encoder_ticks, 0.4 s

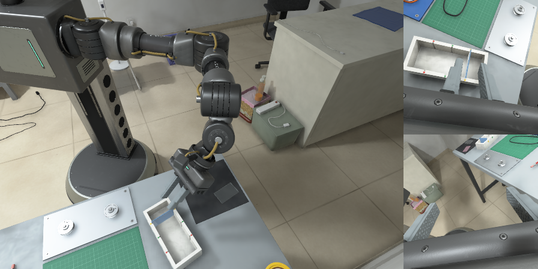R joints 71 34 -50 109 -61 25 -97, 472 -27 221, -18 90 -39, 98 11 -17, 110. L joints 91 93 -88 85 -62 33 -131, 457 606 106, 51 -48 -71, -68 -73 0, 26. Torso joints 619. Camera 710 746 648, -66 -14 -74, -21 98 -1
2859,2435,1483,3292,1354,2328,944,110,3087,3103,1052,3017,1346,2419,554,26,619

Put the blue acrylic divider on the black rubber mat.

2859,2435,1482,3291,1354,2328,943,110,3076,3092,1045,3014,1353,2409,552,26,619
